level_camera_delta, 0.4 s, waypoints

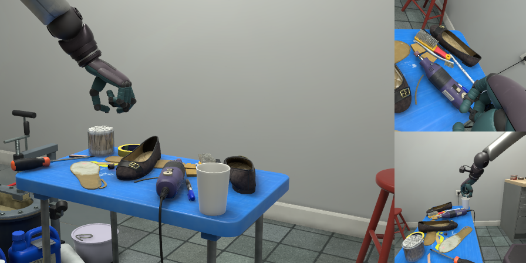R -198 237 1176, -7 100 -1, 99 7 13, 6, tips 17 32 106, 18 62 108, 6 43 74, -10 41 66, -21 39 60. Camera 424, 0 23 97, 100 -1 0

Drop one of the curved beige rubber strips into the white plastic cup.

R455658530498483508501t500499500i500501500m500500500r500500500l500500500
